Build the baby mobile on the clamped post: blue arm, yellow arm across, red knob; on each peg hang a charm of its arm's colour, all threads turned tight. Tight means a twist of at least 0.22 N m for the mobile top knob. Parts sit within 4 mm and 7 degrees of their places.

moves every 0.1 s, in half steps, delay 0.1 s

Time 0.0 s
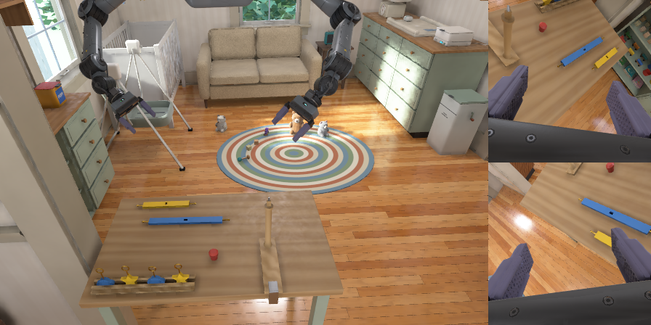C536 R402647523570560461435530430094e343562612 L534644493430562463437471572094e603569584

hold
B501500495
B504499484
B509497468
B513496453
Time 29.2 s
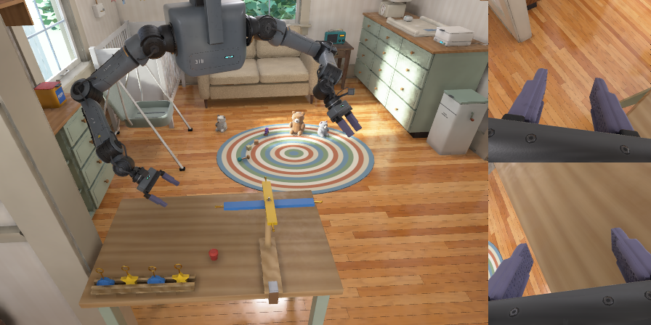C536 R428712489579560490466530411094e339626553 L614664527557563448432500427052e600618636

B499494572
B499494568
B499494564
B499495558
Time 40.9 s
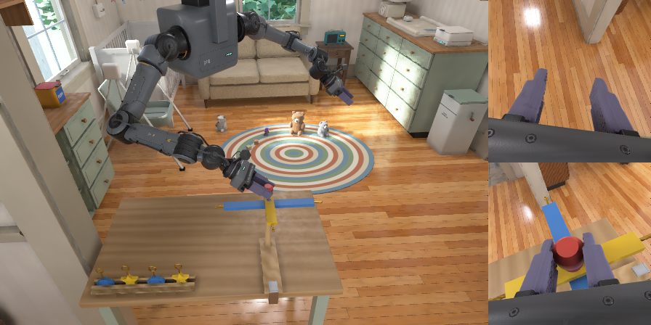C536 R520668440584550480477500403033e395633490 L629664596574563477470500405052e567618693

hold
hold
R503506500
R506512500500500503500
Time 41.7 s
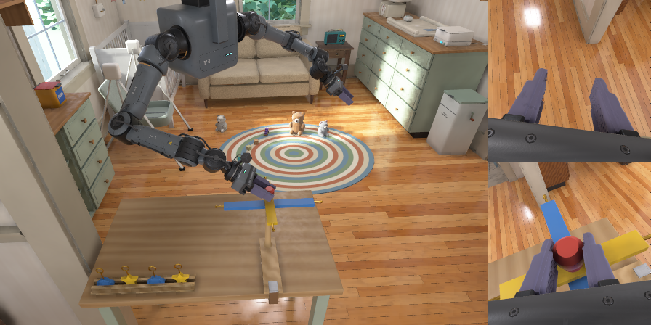C536 R521671439584550480477500403033e396634490 L629664596574563477470500405052e567618693

R501512501
R500508500
hold
R500502500
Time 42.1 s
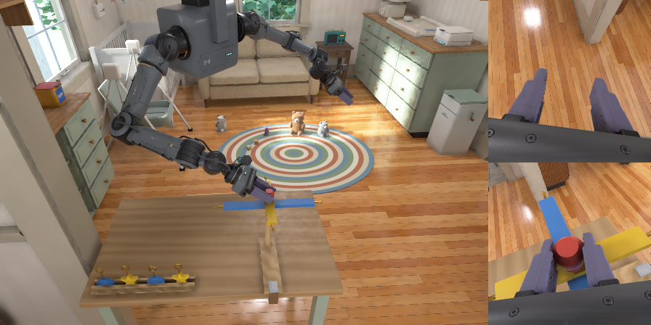C536 R521673440585549480477500403033e397635490 L629664596574563477470500405052e567618693

hold
hold
R500502500499500501510
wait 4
R500500500500500500500
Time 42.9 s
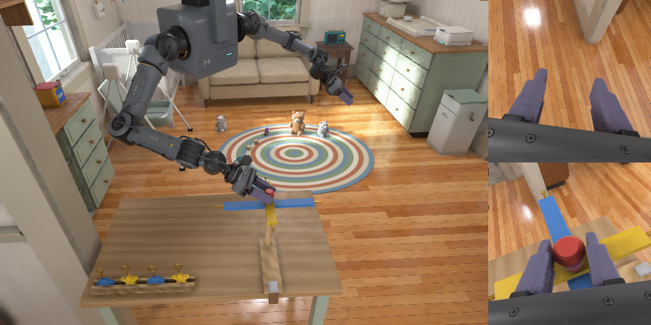C536 R521673440584550480477499403043e397635490 L629664596574563477470500405052e567618693

R500498500501500504500
R500500500503500508500
R500500500504500516500
R499504501506500525500
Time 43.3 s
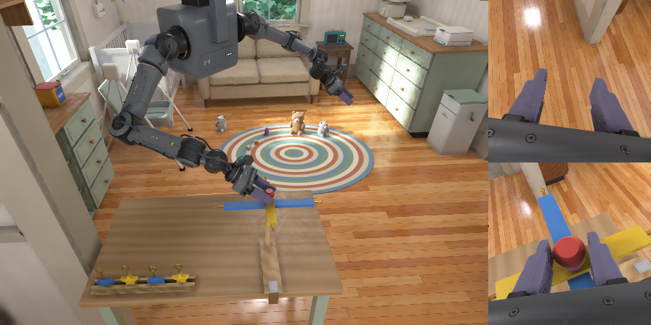C536 R521673440582554481477500403043e398634489 L629664596574563477470500405052e567618693

R500502500506500531500
R499502499509500534500
R497502500510500535500
R496502501509500537500
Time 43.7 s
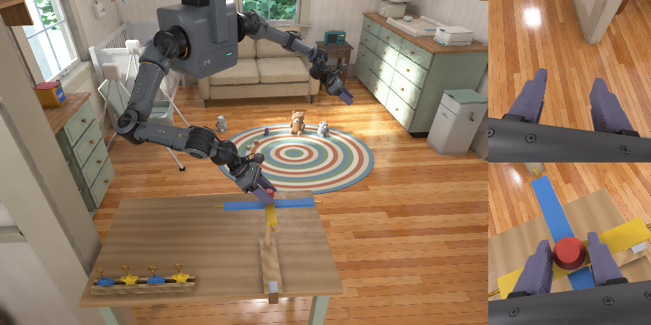C536 R521674440567573484477500403043e406630484 L629664596574563477470500405052e567618693

R497502503509500537500
R496500501507500535500
R496500501507500535500
R496500501509500537500e582452480
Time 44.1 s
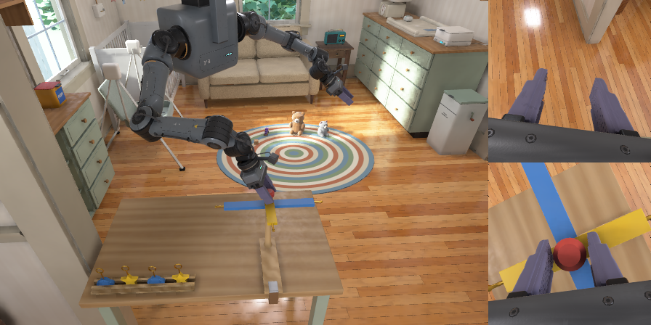C536 R520674440545589489477499403043e421624478 L629664596574563477470500405052e567618693

R500500506510500535500e578430476
R499500504509500534500e568414477
R496500501507500533500e566406484
R494498500509500531500e578406496
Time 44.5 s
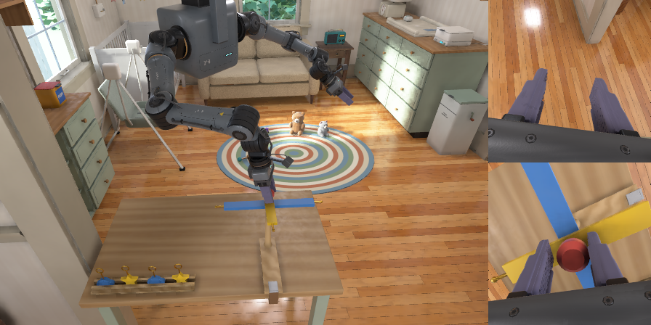C536 R519674441520598495477500403043e438610473 L629664596574563477470500405052e567619693

R493498499507500530500e583416507
R494498497504500524500e568442517
R494498497501500516500
hold
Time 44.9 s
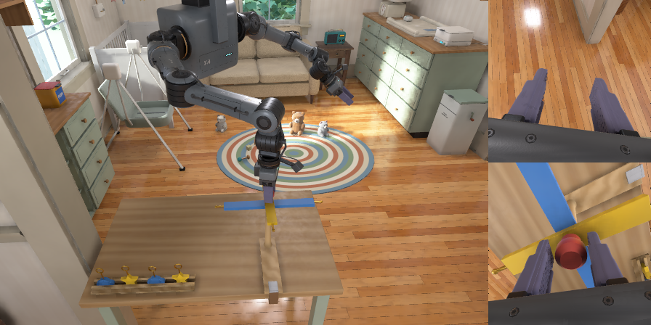C536 R518674440501600500477500403043e454593474 L629664596574563477470500405052e567619693

hold
hold
hold
R501500501500464500500e503472497
R501500501500426500500e503450497
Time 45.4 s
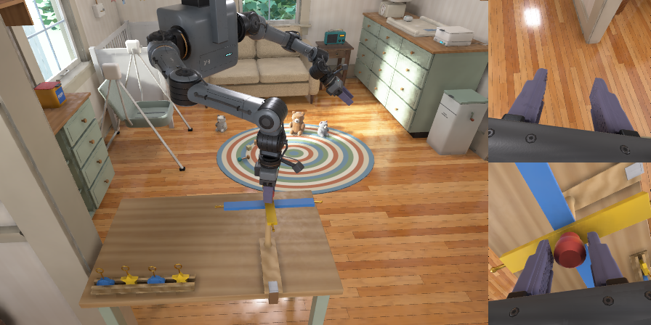C536 R518674440499600500477500403043e456592475 L629664596574563477470500405052e567619693

R500498500500412500500e503448500
R499500499501412501500
R500500500501412501500
R500502500500416500481
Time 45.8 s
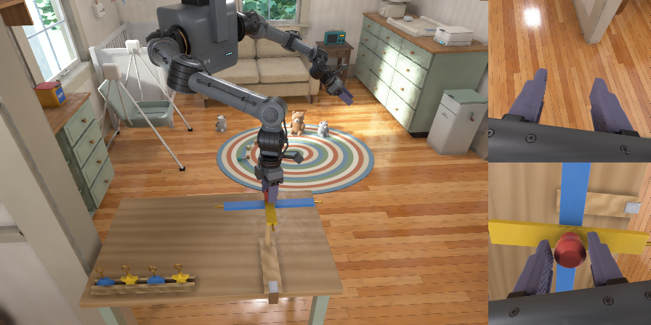C536 R518674440499600500538500407043e458582475 L629664596574563477470500405052e567618693

R499500499500434500500
R497500500501456499500
R501498501501478499500
R500500500
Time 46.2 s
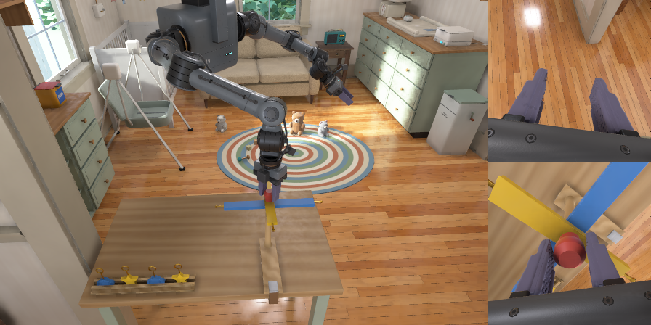C536 R518674440500600500578500437034e458580475 L629664596574563477470500405052e567618693

hold
hold
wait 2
R500500500500544500500
R500500500500588500500
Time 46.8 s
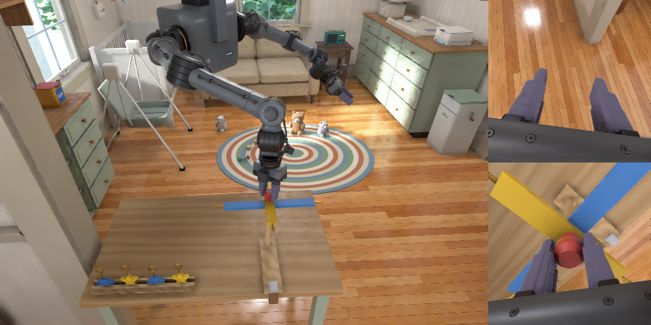C536 R518674440500600500580500440033e458580475 L629664596574563477470500405052e567618693

R500500500500600500500
R500500500499602501500e503504500
R500500500499602501500
R500500500500602500500e500498500
